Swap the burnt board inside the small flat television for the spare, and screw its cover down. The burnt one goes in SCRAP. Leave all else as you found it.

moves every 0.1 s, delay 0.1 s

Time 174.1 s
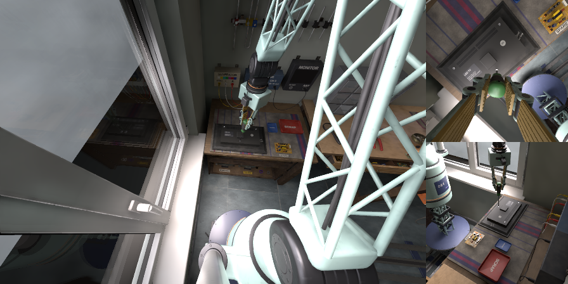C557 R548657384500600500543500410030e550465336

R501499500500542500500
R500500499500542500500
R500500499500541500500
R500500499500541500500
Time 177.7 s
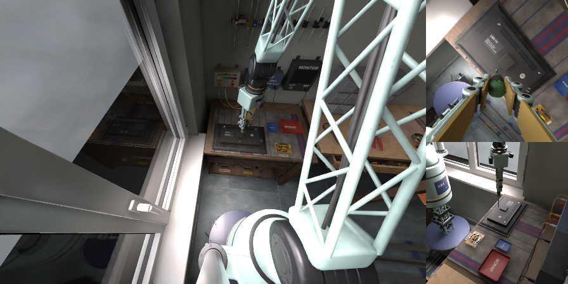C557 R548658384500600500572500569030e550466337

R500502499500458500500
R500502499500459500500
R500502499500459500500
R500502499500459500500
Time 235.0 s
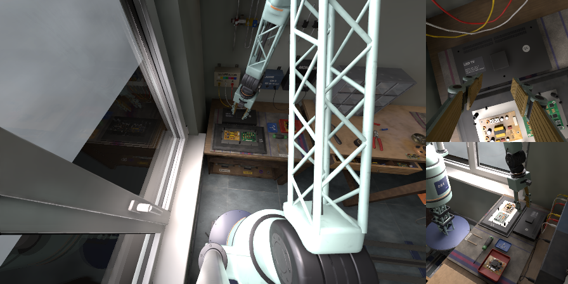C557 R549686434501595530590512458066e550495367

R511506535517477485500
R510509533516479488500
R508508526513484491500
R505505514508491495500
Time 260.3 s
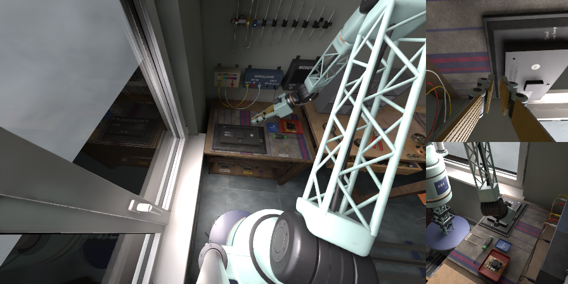C557 R582690420442581505478490403015e611515370

R554503509497495471500
R554505509498496472500
R553510509499496473500
R546520508500496475500
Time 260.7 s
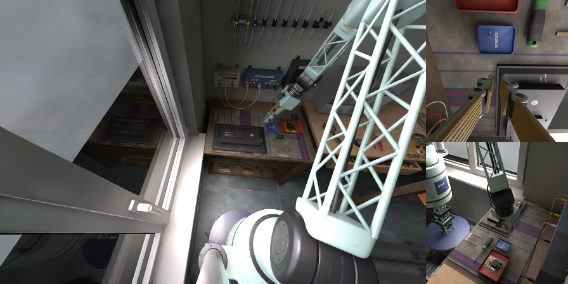C557 R605693424474597500482495402015e605509368

R534529506501495477500
R520531504501496482500
R508525502500497488500
R502515500500498493500
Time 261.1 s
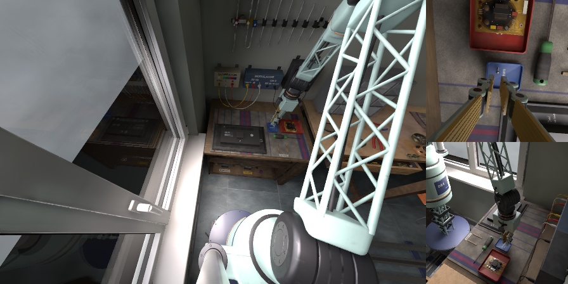C557 R615704426496600500486499401015e601515374

hold
hold
hold
R499501500500500499500
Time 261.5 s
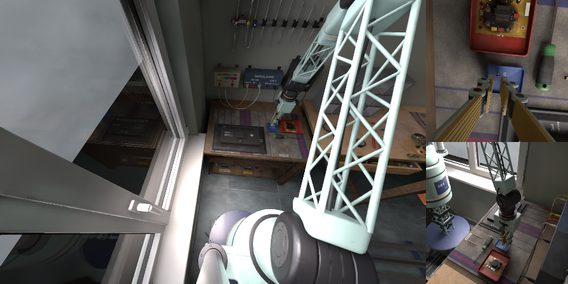C557 R616705426499600500487500401015e599516374

hold
R500503500500499500500
R500507499500498500500
R500509499500497500500
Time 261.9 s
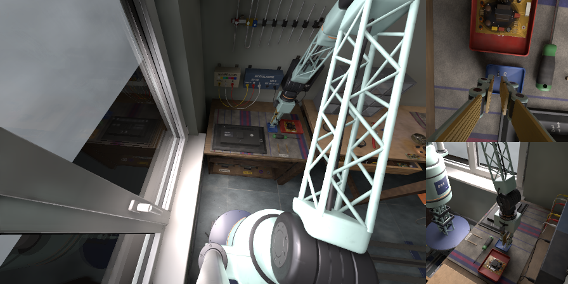C557 R615707426500600500489500401015e599517375

R499509500
R500506500
hold
hold
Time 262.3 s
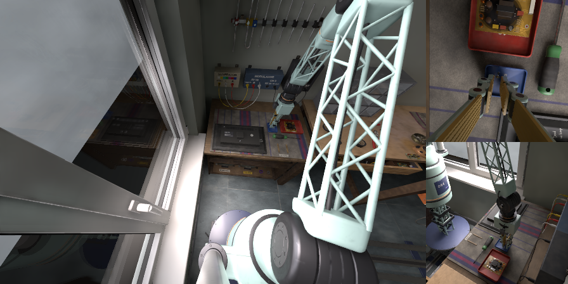C557 R615710426500600500490500400015e599519376

R500500500500500500485
hold
hold
hold
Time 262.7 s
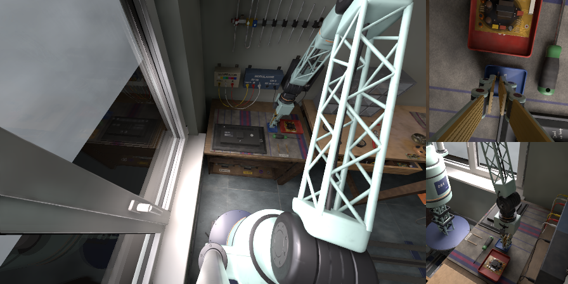C557 R615710426500600500490500400008e599519376

hold
hold
R500487500500501501500
R499474499500502504500
R498466498499503510500
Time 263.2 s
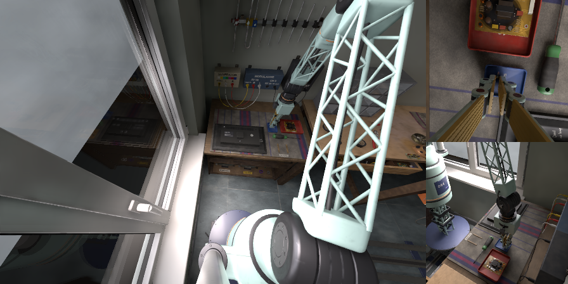C557 R615706426499600500489500401007e600515374

R496468498499504516500
R490472495500504521500
R481477490501504525500
R475484488503505528500
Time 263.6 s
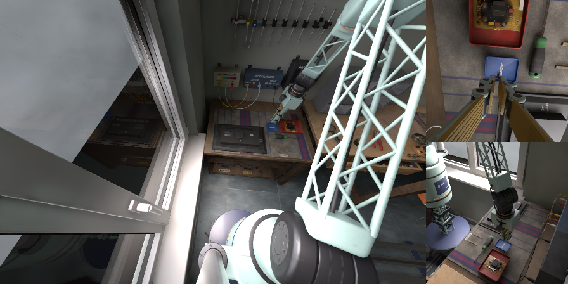C557 R612693424478598501484497401007e609509367

R472490486505506530500
R469496484507508532500
R469499484509510532500
R468500484511512532500
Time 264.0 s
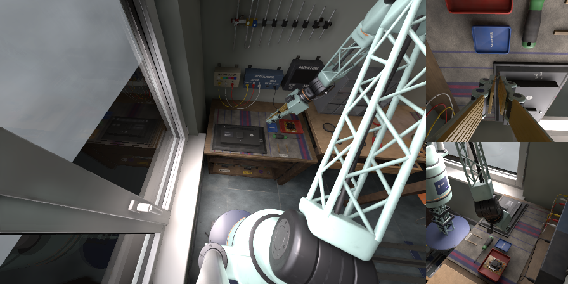C557 R599689417443582510476496403007e625516363

R469502484513515530500
R470506485514519527500
R473508486513520523500
R479509488510517517500
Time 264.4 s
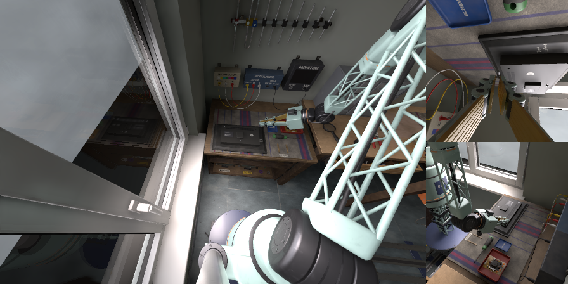C557 R586691411423551539455500411007e641533363

R486510492507512511500
R493508496503506506500
R498506499
R500505499
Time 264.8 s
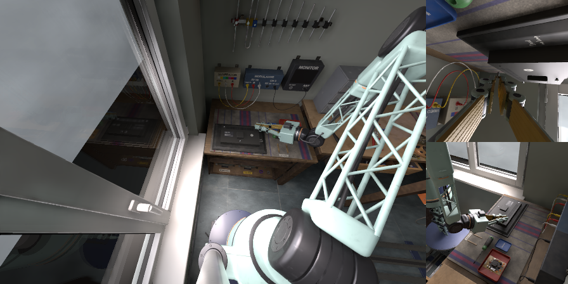C557 R581694408425537554442500419007e646545365

R500504500
R500502500500500499500
hold
hold
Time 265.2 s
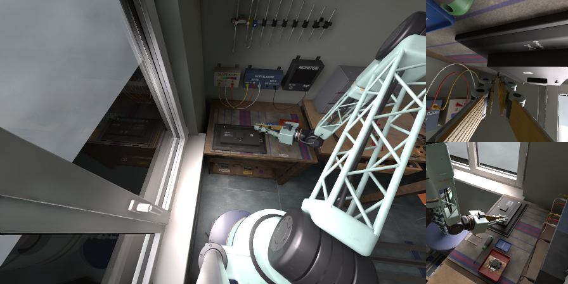C557 R581695408424537554442500418007e646546365

R501501499
hold
R501502499
R501502500
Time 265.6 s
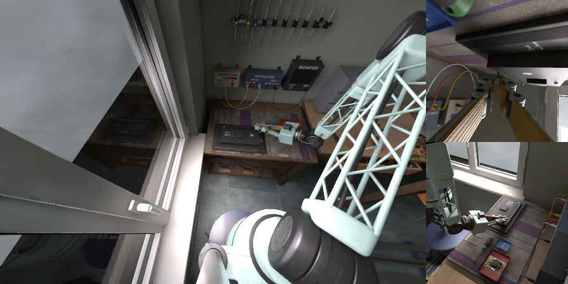C557 R581696408424538554442500418007e647546365

R501502500
R500502500
R499503500
R500503500
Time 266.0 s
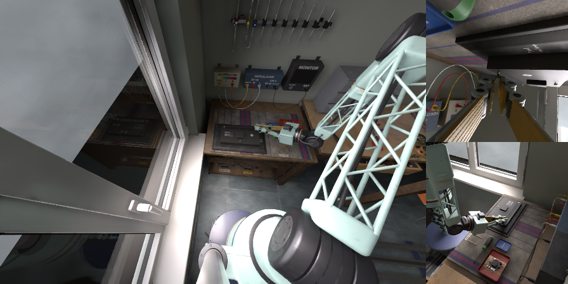C557 R581697408424538554442500418007e647547365

R501502500
R501501500
R501501500
hold
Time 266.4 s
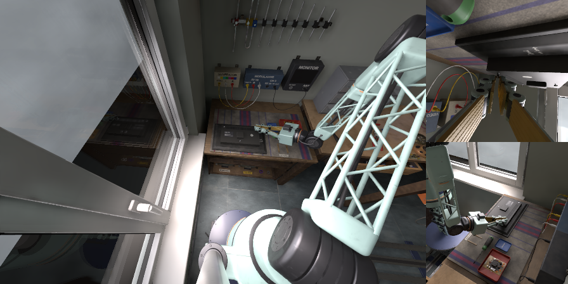C557 R581697408424537554442500418007e647548365

hold
R500501500
R499501501
R499501500
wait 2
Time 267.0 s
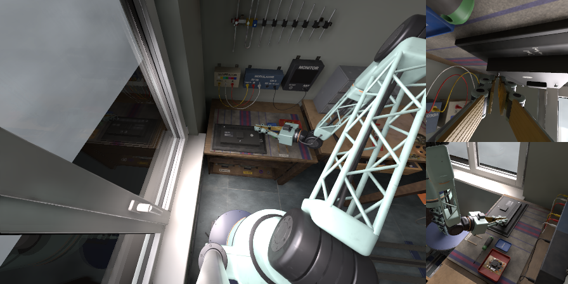C557 R581698408424538554442500418007e647548365

R501500499
R501500500
R501500501
R500500501
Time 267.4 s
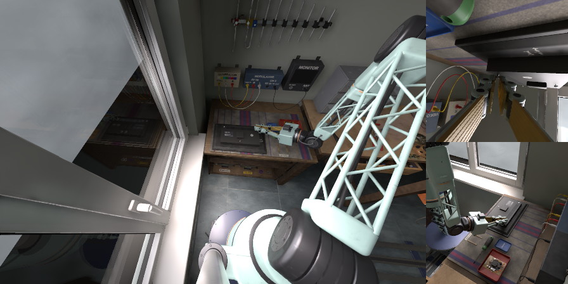C557 R581698408424537554442500418007e647548365

R499500500
hold
R500500499
hold
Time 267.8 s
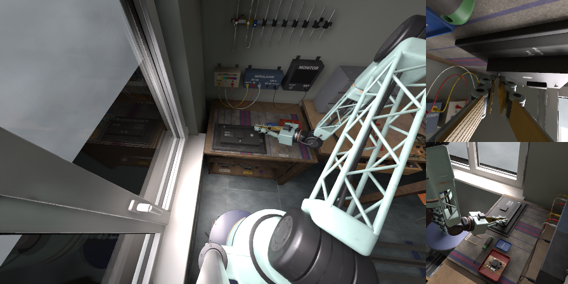C557 R581698408424537554442500418007e647548365

hold
R500500499500500500510
hold
hold
hold
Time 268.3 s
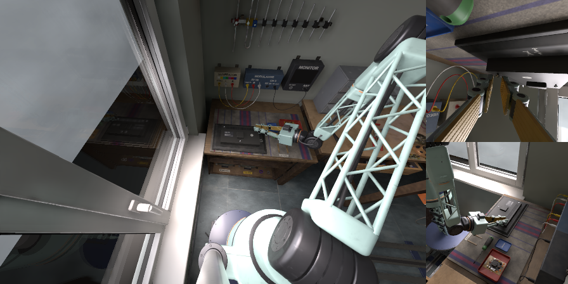C557 R581698407425537554442500419017e647548365

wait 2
R501487500501498499500
R502474500502494497500
R503473499506483492500
R505482498510472487500
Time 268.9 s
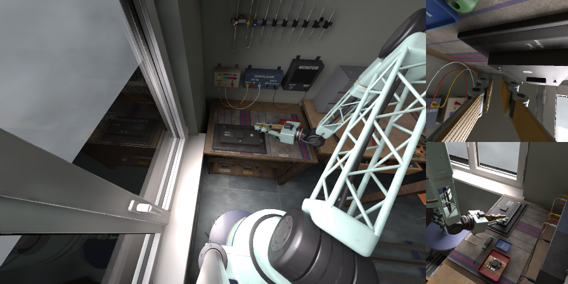C557 R582691407423539550447504415018e645538363

R507487498512465484500
R508489497512464483522
R508492498511464482500
R509494497510464481500
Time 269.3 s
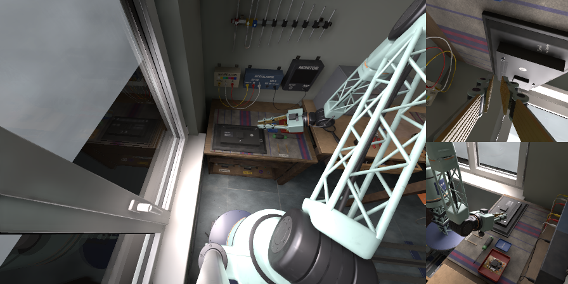C557 R585685406416551518496528404018e635527363

R510496497509464480500
R511499497508464480500
R512500497506464480500
R512501496505464480500
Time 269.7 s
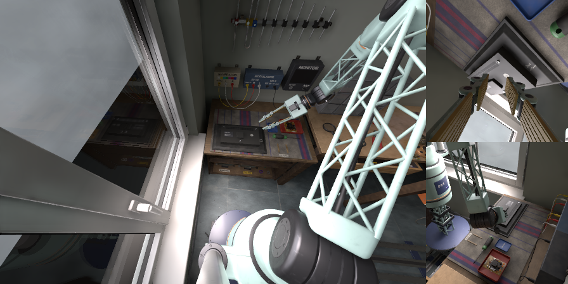C557 R589683405432572486552533421040e619518368

R513502497505463480500
R513502497504462480500
R513501497502461481500
R514501497500461482500
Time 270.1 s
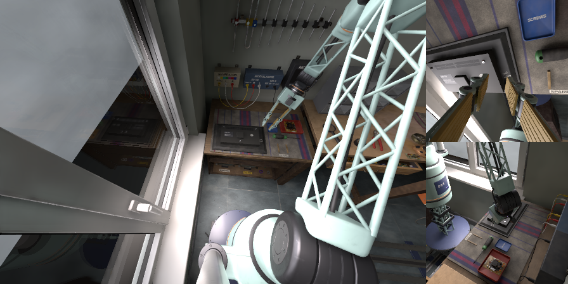C557 R595684403467588465591519462040e599511372

R515502497499461482500
R514502497499460483500
R513501497498459485500
R514502498496460486500
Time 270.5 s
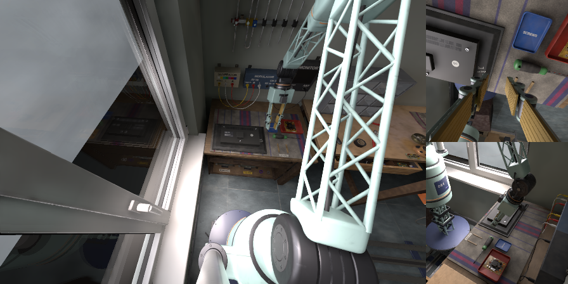C557 R601684402509590458598499518040e580508375

R514503497495459487500
R513504497494459488500
R512506498493459490500
R511509498492459492500
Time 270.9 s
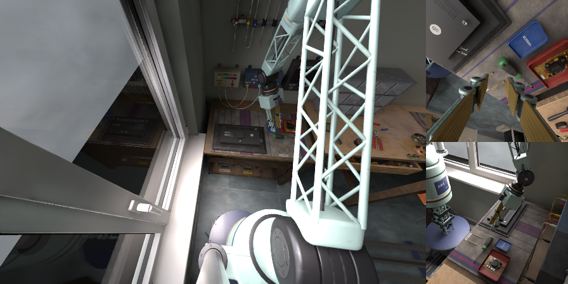C557 R608685401544584468571489569040e564509377

R510510498491461494500
R509510498491463496500
R507509498492470498500
R505506498494479499500
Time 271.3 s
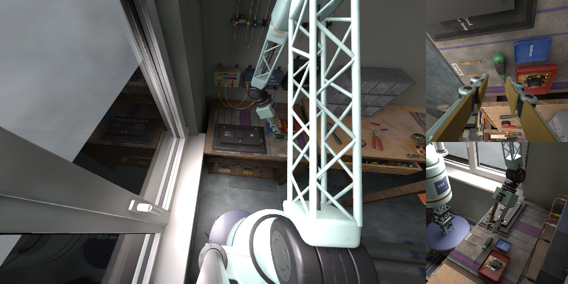C557 R612690400562578488523497597040e559510378

R503503499497489499500
R501502499
hold
hold
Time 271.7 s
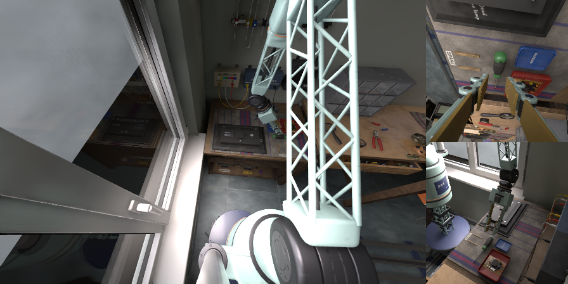C557 R613691400564577494509500600039e558511379

R505511500500500500500
R509522500
R510529501
R508525500500499500500
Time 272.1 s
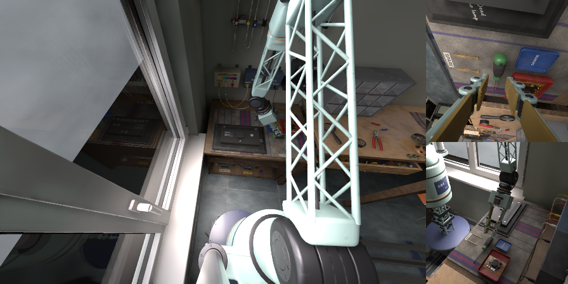C557 R615697400564577494509500600039e561518382

R506521500
R504518500
R502516500
R502514500
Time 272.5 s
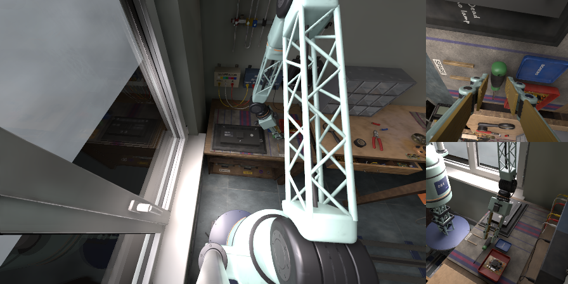C557 R618706400564576494509501600040e563525386

R502509500
hold
hold
R499500500501500500460
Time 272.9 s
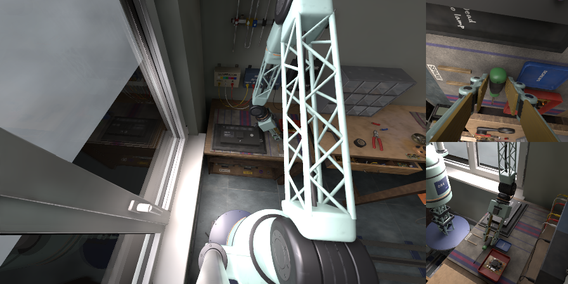C557 R618709400564576494508500600039e563528387

hold
R500500500500500500500
hold
hold
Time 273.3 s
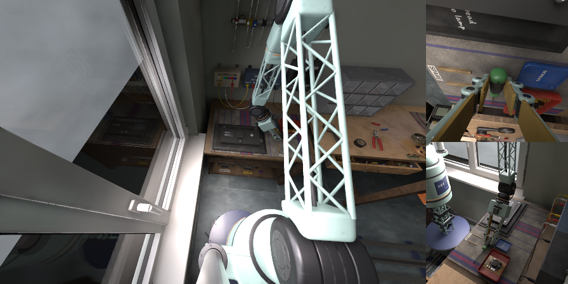C557 R618709400564576495508500600032e563528387

hold
hold
hold
R499489502501501501500
R497476506503503503500
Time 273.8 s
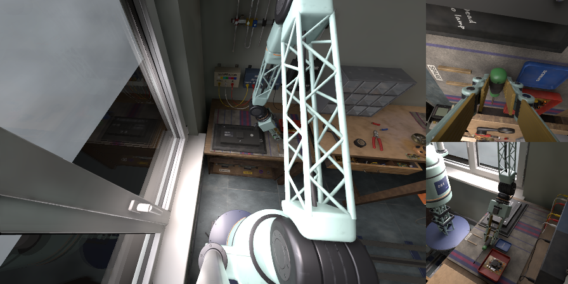C557 R618708400564577495509499600032e563526386

R492467515509509509500
R488466525514514513500
R486463531517518517500
R486459533520520519500
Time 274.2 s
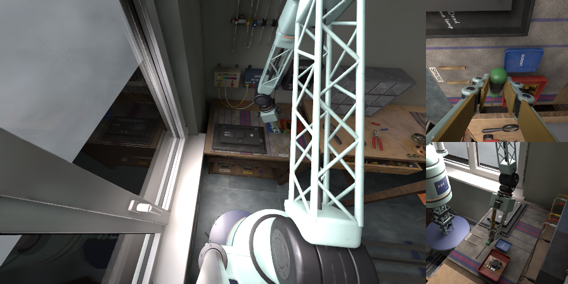C557 R614695408553585498524487596032e566512379

R488456531522521521500
R490455528523521522500
R493454525523521523500
R495457521523521523500
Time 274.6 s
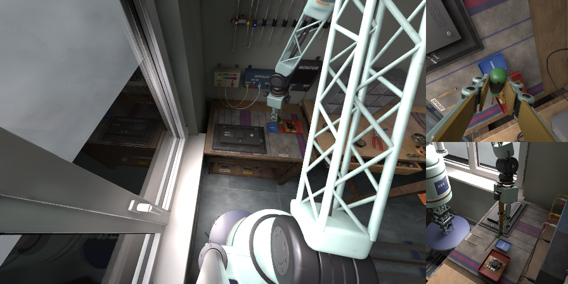C557 R609674421525595517562471572032e578487358

R496465516520519520500
R496474511516516517500
R496482508513514513500
R496487505512513512500
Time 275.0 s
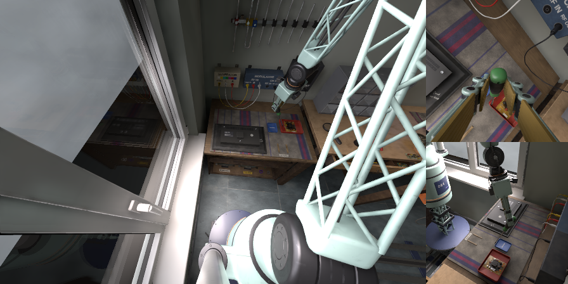C557 R607662427508593536585475547032e585477347

R492490505514516513500
R489491508518520515500
R481500505518522516500
R475510506518522515500
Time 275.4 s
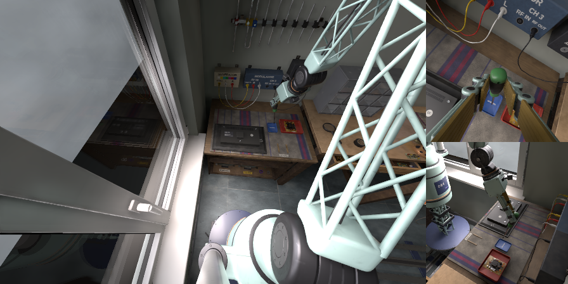C557 R602658429503584555598486516032e587477346

R470519507516520512500
R466524507514516508500
R468525505511513504500
R476522504507508502500
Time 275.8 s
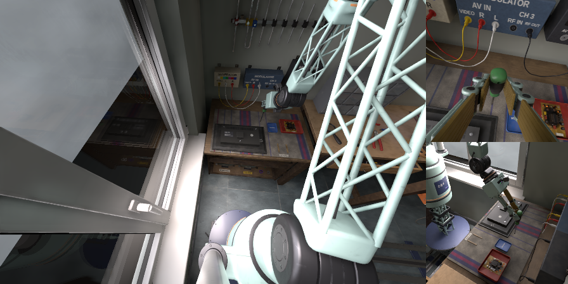C557 R589667432509571570599499489032e579490361

R485517502504504501500
R494514501
R497511500
R499508499
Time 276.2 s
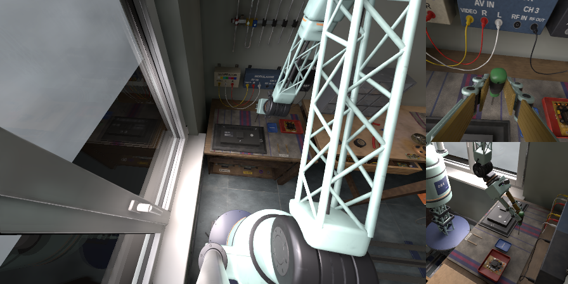C557 R585673433511568573599500485032e575497368

R499507499
hold
hold
R500505501494500502500
